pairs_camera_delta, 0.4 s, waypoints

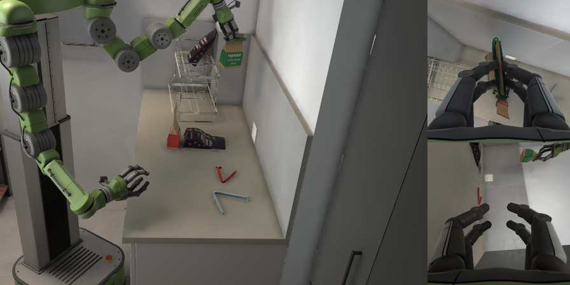R -269 130 1669, 69 -34 64, 8 -84 -53, 30, tips 18 -23 146, 18 23 147, -18 22 146, -18 -22 146. L 87 -490 2026, 38 70 60, 35 49 -80, 0, tips 18 9 146, 18 -7 147, -18 -10 140, -18 19 145. Base. Camera 1086, 9 -87 -49

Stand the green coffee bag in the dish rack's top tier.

R: position x=+0 y=+0 z=+0 rotation rx=+0.1 ry=+0.0 rz=+0.0 grip=+1 thumb thumb_x=+0 thumb_y=+0 thumb_z=+0 index index_x=+0 index_y=+1 index_z=+0 middle middle_x=+0 middle_y=+0 middle_z=+0 ring ring_x=+0 ring_y=-1 ring_z=+0 | L: position x=-35 y=-56 z=+82 rotation rx=+2.1 ry=-16.7 rz=-9.6 thumb thumb_x=+1 thumb_y=-4 thumb_z=+0 index index_x=+0 index_y=+9 index_z=-1 middle middle_x=+0 middle_y=+12 middle_z=-6 ring ring_x=+0 ring_y=-12 ring_z=-5 | base forward=+0 left=+0 turn_left=+0.0
